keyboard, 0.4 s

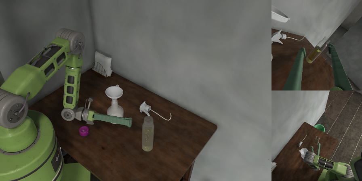R -37 1006 903, 99 13 -11, 1 -70 -72, 115. Camera 1170, 0 66 76, 100 0 0

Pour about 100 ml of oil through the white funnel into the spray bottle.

> d8 f10 s13 i16 e3 j1 x4
